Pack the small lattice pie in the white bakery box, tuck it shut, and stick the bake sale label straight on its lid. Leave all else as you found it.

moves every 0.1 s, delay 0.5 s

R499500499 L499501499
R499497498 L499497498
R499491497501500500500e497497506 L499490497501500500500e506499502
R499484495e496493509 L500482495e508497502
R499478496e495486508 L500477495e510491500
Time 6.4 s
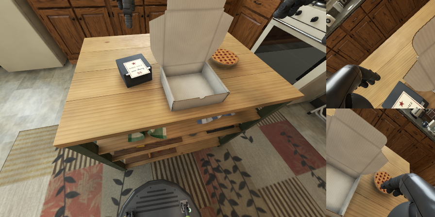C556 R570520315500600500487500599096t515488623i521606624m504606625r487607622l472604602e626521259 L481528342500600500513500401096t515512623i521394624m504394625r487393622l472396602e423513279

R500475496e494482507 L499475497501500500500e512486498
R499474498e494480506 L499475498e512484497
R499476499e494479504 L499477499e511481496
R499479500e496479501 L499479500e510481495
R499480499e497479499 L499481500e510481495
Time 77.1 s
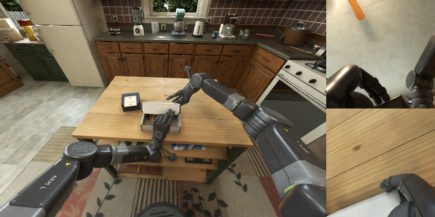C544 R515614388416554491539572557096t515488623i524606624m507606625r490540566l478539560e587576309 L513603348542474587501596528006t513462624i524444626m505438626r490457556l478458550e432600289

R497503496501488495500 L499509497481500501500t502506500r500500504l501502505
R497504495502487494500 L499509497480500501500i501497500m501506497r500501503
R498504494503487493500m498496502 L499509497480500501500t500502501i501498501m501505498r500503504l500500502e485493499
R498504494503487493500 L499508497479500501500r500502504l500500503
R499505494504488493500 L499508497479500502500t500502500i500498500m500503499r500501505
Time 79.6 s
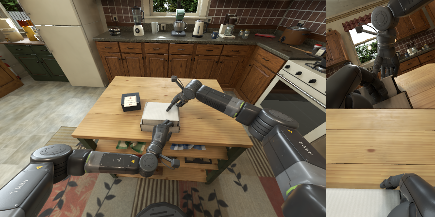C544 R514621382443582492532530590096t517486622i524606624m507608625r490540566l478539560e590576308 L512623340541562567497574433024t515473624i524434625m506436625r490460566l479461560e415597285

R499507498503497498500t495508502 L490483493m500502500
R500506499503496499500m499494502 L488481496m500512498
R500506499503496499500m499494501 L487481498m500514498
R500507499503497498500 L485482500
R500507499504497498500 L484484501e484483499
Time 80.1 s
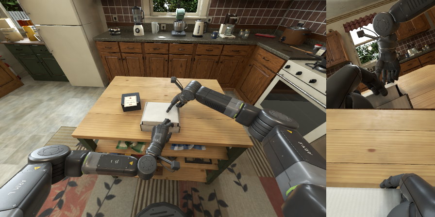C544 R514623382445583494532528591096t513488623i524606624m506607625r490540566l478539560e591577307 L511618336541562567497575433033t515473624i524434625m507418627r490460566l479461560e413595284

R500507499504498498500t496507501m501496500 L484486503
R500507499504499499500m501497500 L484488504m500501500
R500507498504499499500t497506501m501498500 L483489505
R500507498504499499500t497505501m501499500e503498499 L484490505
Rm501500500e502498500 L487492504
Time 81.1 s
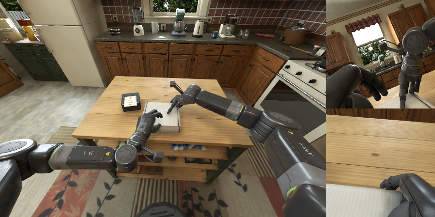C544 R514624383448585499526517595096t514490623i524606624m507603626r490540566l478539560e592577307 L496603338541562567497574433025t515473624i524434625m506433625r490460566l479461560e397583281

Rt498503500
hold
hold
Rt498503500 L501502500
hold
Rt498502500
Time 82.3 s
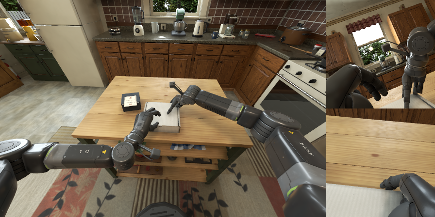C544 R514624383448586500526516595096t515489622i524606624m507606626r490540566l478539560e592577307 L495602339541562567497574433025t515473624i524434625m506433625r490460566l479461560e397583281

hold
Li500499500
Rr499501501 Lt500506501i499492502m499505497
Lt500518502i497478503m499518482
Lt500530500i496470500m499522465
Rt499504501 Lt500531497i495472496m500513461
Lt500521497i497483496m501504472
Li495492498m501501489
Rr501500500 Li497498499m500501494
Rt500504501 Lm500500496
Lm500500497
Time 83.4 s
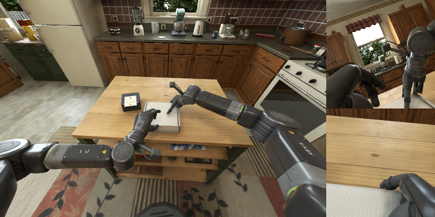C544 R514624383448586500526516595096t515489622i524606624m507606626r489540566l478539560e592577307 L495602339541562567497574433051t515497626i521407627m505455597r490460566l479461560e397582281

hold
hold
hold
R500502499 L498500501t500495501i499500500
R500497499498500501500 L495499503t500493501i499502500
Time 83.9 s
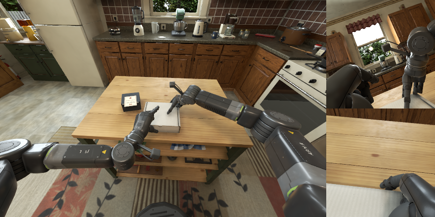C544 R514624383448586500526516595096t515488622i524606624m507606626r490540566l478539560e592577307 L495602339541562567497574433070t515512623i516399625m506456574r490460566l479461560e397582281

R500488501497500501500 L491498506t500489501i500507500
R500478502496500501500t500499500 L488497508t500486500i500511500e491488497
R501472502496500502500t500496500 L485497510500499500500t500488500i500511500
R502472501498499501500 L481500512500497500500t500488500i500511500
R506476501502496500500 L475506517500494500500t500487500i500512500
R509480499507493499500 L470512522500491500500t500488500i500511500
R513483498512491499500 L466517526500488500500t500490500i500512500e496502495
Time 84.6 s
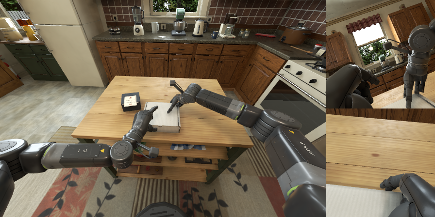C544 R514621383448585497526520595096t515492623i524606624m507606626r490540566l478539560e592575307 L493602340541562567497574433056t515502624i515405626m506456574r490460566l479461560e394580279

R514485498514491499500 L464519528500486500500t500491500i500511500e499503497
R515486497514490498500 L463521528500485500500t500493500i500506500e501505498
R514486497515490498500 L463521528500485500500t500497500i500504500e502506499
R513487497515490499500 L464520527500486500500i500504499e504506501
R512489497513491499500 L467518526500487500500t500492498i501511497m500500498r500500498l500500498e505506502
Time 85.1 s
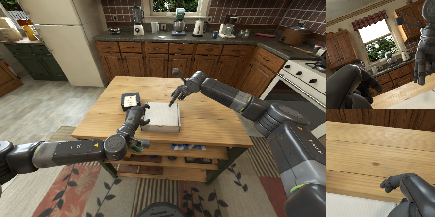C544 R518607383448585498517513598096t515488623i524606624m507606626r490540566l478539560e597571306 L478605351532562571505574433025t515481624i515425626m506457574r490460566l479461560e390580275

R509492498509494499500 L475514519500490500500t500499500i499500500m500499500r499500500l500501500e504504503
R506494499506496499500 L484510511500494500500m500500501r500500501l500500501
L492505504500497501500i499495501m500500501r500500501l500500501
hold
hold
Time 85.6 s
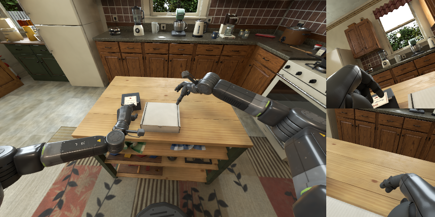C544 R525600383450586511500488599096t515488623i524606624m507606626r490540566l478539560e607570299 L458615367514562577522574436012t515473624i516436624m506457574r490460566l479461559e392584275

hold
R500501499
hold
hold
L500500499
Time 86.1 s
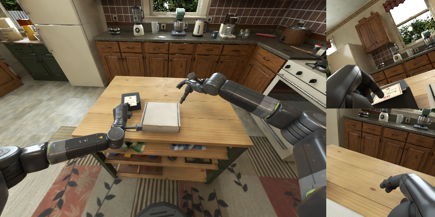C544 R527598383450586513497483598096t515488623i524606624m507606626r490540566l478539560e609570298 L454617370509563577525574437014t515474624i515433625m506456574r490460566l478461560e392584275

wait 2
L499500502
L498501505t500499500
L497502511t501494499i501504499m500500499r500500499l500500499
L495502516501499500500t500498500i500501500m499500500r500500499l501500500
R500501499 L494502519t500497500i500502500m500500499
L495503518t500493498i501506498m500500498r500499498l500500498
L496502514t500499500i499500500m500500501r500500501l499500500e505496506
R500500498 L497501509t500497499i500503500m501500500r500500499l500500499e503495505
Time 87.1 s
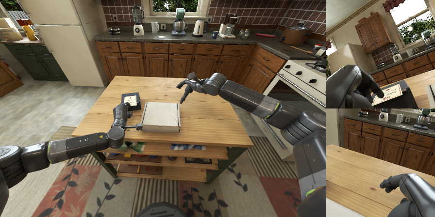C544 R527598383450586513497483598096t515488623i524606624m507606626r490540566l478539560e609570298 L454617371509563577525574437013t515473624i515433625m506456574r490460566l478461560e393584276

L498501504t499502501i499497501m500500501r500500501l501500501
L499501501t500498501i500502501m500500501l501500501
Li500502501
L500500500t500496500i500504500
L500501501t500495500i501506500
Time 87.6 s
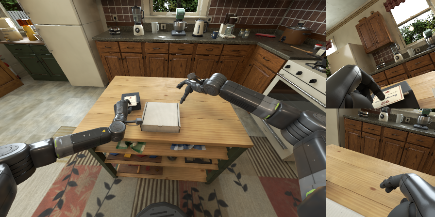C544 R527598383450586513497483598096t515488623i524606624m507606626r490540566l478539560e609570297 L451618380508562578525574438005t515467623i515437624m506457573r490460565l478461559e396584279

Li501506500
L499501500t500496500i501505500
L499501500t500495500i501506500
L499501501t500496500i500502500
Lt500493497i501508497m500500499r500500499l500500499
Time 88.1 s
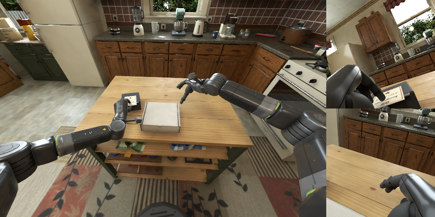C544 R527598383450586513497483598096t515488623i524606624m507606626r490540566l478539560e609570297 L451618381508562578525574438001t515464624i516440626m506457574r490460566l479461560e397584279

Lt501487494i502514494m500500497r500500497l500500497
Lt501483493i503518492
L499502500t501485494m500500497r500500497l501499497
Lm500500497r500500497
Li503516493m500500497l501499498
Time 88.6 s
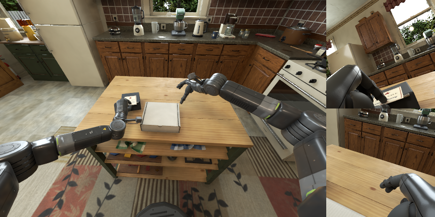C544 R527598383450586513497483598096t515488623i524606624m507606626r490540566l478539560e609570298 L451618382508562578525574438000t515461625i516445626m506457574r490460566l479461560e397584280

L499502499m500500497r500500497l500500498
L499500499m500500497l500500498
L499497500m500500497r500499497l500500498
L499493501
L498489502t501489496i502513495m500500497r500499498l500499498
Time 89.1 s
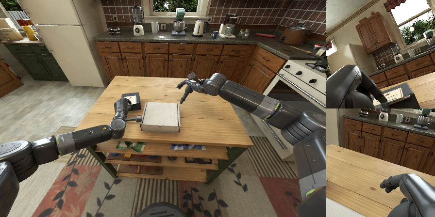C544 R527598383450586513497483598096t515488623i524606624m507606626r490540566l478539560e609570298 L451618382508562578526575439000t515458623i516447625m506456570r490460561l479460555e397584280

L498486502t501491497i502511496
L498483502t500497499i501506498m500499498r499499499e497488502
L499481502l500499500e497486503
L500477501t500496499r499499499e496485502
L500473498r500499500e495484501
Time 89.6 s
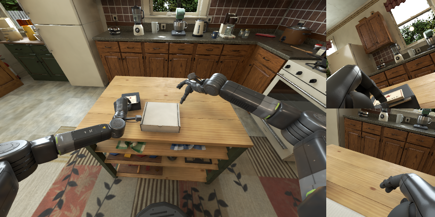C544 R527598383450586513497483598096t515488623i524606624m507606626r490540566l478539560e609570297 L451615383508562578525574438000t516458623i517447625m506456565r490459557l479460552e396583280

L506473495501501499500e496485501
L516479491502503500500
L528488487502505500500
L539495485503506500500
L545502483503507500500e515506511
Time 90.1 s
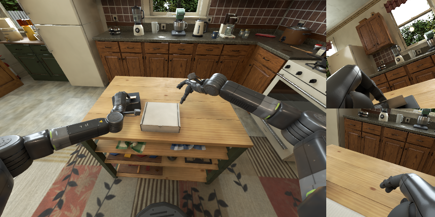C544 R527598383450586513497483598096t515488623i524606624m507606626r490540566l478539560e609570297 L450605384508562578525574438000t516459624i516447625m506455563r490458556l478458551e394577280

L548504482504508501500e518506512
R500500499 L548503482504508501500e519506512
L548503482504508500500e521508511
R500500499 L547503483503508500500e522508511
R500500499501499501500 L545503483503508500500e522507510
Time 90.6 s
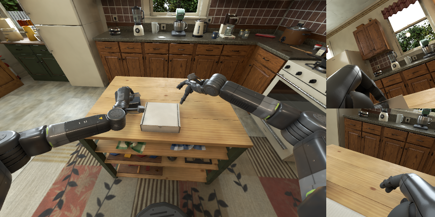C544 R527599383450586513497483598096t515488623i524606624m507606626r490540566l478539560e609570298 L464598379514559579521576439000t516459624i516447625m506455563r490457557l478458551e398577283

L537503486503507500500e519506508
R500501499500500500500 L526502490502505500500e514504506
L513501494e508501504
L504500497501501500500
hold
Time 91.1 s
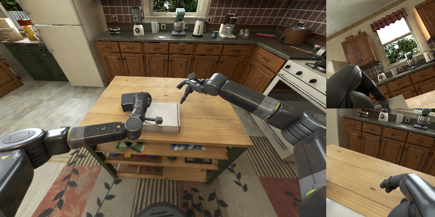C544 R527598383450586513496483598096t515488623i524606624m507606626r490540566l478539560e609570297 L489599370525555580512580442000t516459624i516447625m506455563r490457557l478458551e408581289

L499500499
hold
hold
hold
R499500499
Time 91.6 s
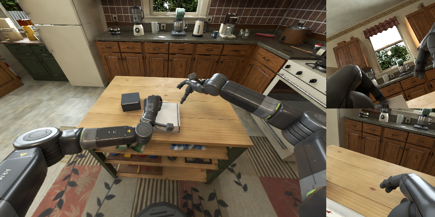C544 R527598383450585513496482598096t515488623i524606624m507606626r490540566l478539560e609570297 L499599367529552580508582443000t516459624i516447625m506455563r490457557l478458551e412582290

R498500499
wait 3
R496501500 L499502499
R492503502 L499505498
R484506506 L499509497
R479508510 L499511496
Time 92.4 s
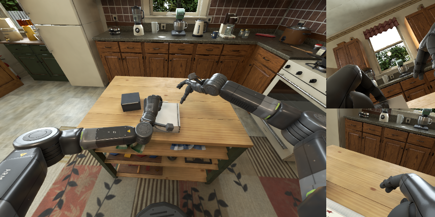C544 R527598383450585513496482598096t515488623i524606624m507606626r490540566l478539560e609570297 L499599367529552580508582443000t516459624i516447625m506455563r490457557l478458551e412582290

R475509512e478501515 L499513496
R474510512e477501515 L499514495
R475509508 L499513494500499500500
R477510504 L500513494
R479509499 L500511494
R482510495 L499511493e500501499
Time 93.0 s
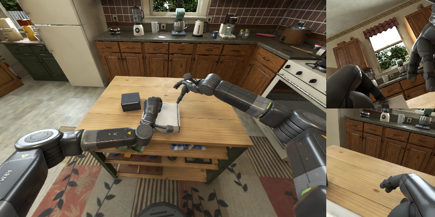C544 R520601386449585513496483598096t515488623i524606624m507606626r490540566l478539560e602571302 L499602366529552580508582443000t516459624i516447625m506455563r490457557l478458551e413585289

R484510492 L499510493
R486510490 L499510493
R488511491 L500511494
R490510492 L499510494
R492510493 L499510495
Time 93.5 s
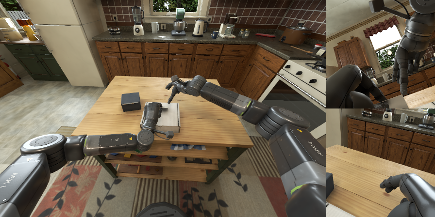C544 R508606389449585513496482598096t515488623i524606624m507606626r490540566l478539560e593574307 L499609363529552580509582443000t516459624i516447625m506455563r490457557l478458551e413589288

R494510493 L499511495
R496510495 L500510496
R498511496 L500510496
R499512497 L499508497
R499512497 L499506497
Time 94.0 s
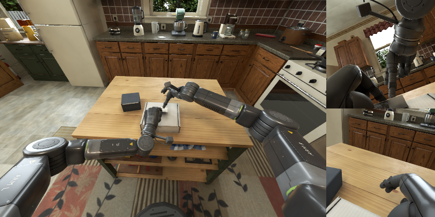C544 R502611385450585513496482598096t515488623i524606624m507606626r490540566l478539560e591578307 L499614361529553580509582443000t516459624i516447625m506455563r490457557l478458551e413592287

R499512498
R499513498e499502500
R499512498e499501500 Lt499494497i501507497
R499511498 Lt500495498i501506498
Lt500492497i501507497
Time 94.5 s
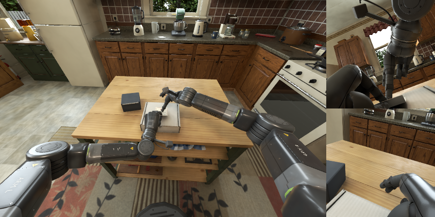C544 R501617384449585513496482598096t515488623i524606624m507606626r490540566l478539560e590581306 L499619359529552580509582443000t516459624i516447625m506455563r490457557l478458551e414594285

Rt496502500 Lt501490497i501508497
Lt502488496i502509496
Rt495502500 Lt502487495i502511495
Lt502486494i502513494r500499499
Rt495503501 Lt501493498i501507498
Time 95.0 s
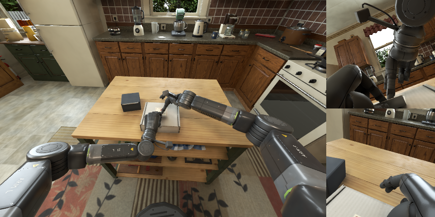C544 R501619384449585513496483598096t518486623i524606624m507606626r490540566l478539560e590582306 L498619359528552580509582443000t514460624i517448625m506455563r490457557l478458551e414594286

L500498500t500501500i500500501r500501500
Rt494504501 L499497501i500499500r500501500
L499498501t500502500i500498500
Rt493503500 L499498501t501502500i500497500e499494504
R499510498 L499498501t500502500i499496500
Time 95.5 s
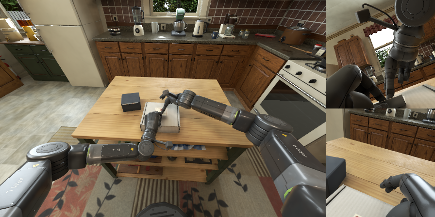C544 R501619384449585512496484599096t517487623i524606624m507606626r490540566l478539560e590581306 L499619359529552580509582443000t515459624i517448625m506455563r490457556l478458551e414594286

Rt493503500 L500498501t501508500i499492500m500500502r500501504l501502502
Rt491504500 L500499501t501508500i499492500m500501507l500501503
Rt493504500 L499499500t501508500m500500505r500503504l500502505
L499500498t501506500i499497500m500500502r500501505l500501504
Rt493504501 L500500496t502504500m500500502l500500503
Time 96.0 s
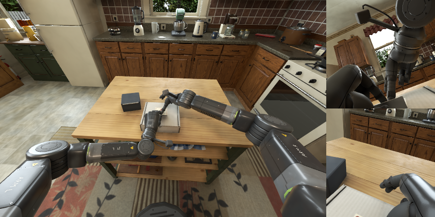C544 R501619384449585512496484599096t517487623i524606624m507606626r490540566l478539560e590581307 L499617360529552580509582443000t514464624i516445625m506455563r490458556l478458551e414593287

Rt495504501 L500500494t502501500r500499503l501500502
Rt494505501 L499499490m500500502r500500502
L499498485t503497500m500500502r500500502l500500501
Rt493507501 L499497481t503496500m500500502l500500501
Rt493511503 L499497479t503495499m500500502e494498497
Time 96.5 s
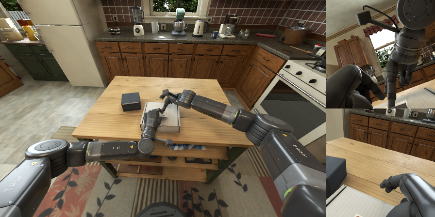C544 R501619384449585512496484599096t516487622i524606624m507606626r490540566l478539560e590581306 L499617360528552580509582443013t514475624i515437625m507456569r490460564l478460557e414593287

Rt493514504 L500496479t503494499m499500502
Rt493514503 L500496482t503494499
Rt493516504 L500498487t503494499m500500502
Rt493515504 Lt503494499m500500501
Rt492513503 Lt503493498
